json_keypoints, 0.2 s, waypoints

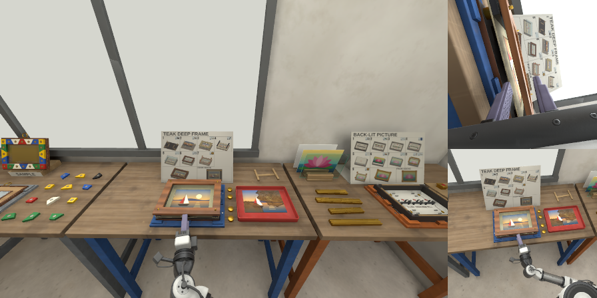R 659 161 50, 98 17 2, -2 1 100, 35. Base. Camera 260 1 629, 86 1 -51, 1 -100 0
{"arm": {"points": [540.5, 139.7, 48.3, 659.2, 160.4, 23.0, 658.2, 160.8, 77.9]}, "base": [0.0, 0.0, 0.000]}

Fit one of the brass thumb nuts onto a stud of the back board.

{"arm": {"points": [541.6, 138.2, 71.7, 661.6, 158.8, 53.8, 657.2, 159.2, 108.5]}, "base": [0.1, -0.2, 0.000]}
